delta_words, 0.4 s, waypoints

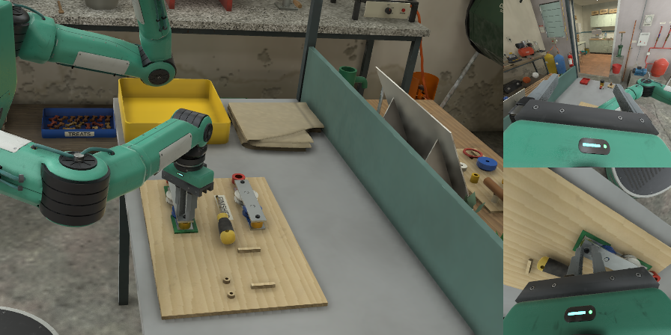R -64 774 1189, 1 100 0, -79 1 61, 18. L -110 287 1313, 58 7 -81, -80 22 -56, 110. Camera 1665, 5 48 88, 99 -11 0

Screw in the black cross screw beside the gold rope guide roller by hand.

R right 0 ccw 3 close 18 L right 0 tipaway 0
